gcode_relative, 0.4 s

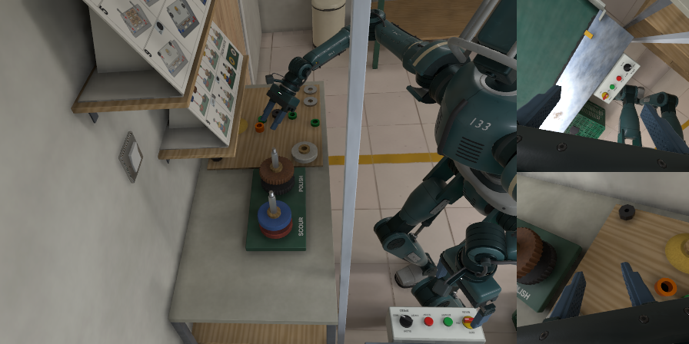R 509 -436 927, 67 20 -71, 28 -96 -1, 50. L 349 361 1012, 0 0 -100, 0 -100 0, 110. Base. Camera 781 654 1906, -13 -66 -74, -94 31 -12

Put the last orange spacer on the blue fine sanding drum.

T1 G91 G1 X10.6 Y-79.7 Z-34.1 A-0.4 B0.0 C2.4 S48.3
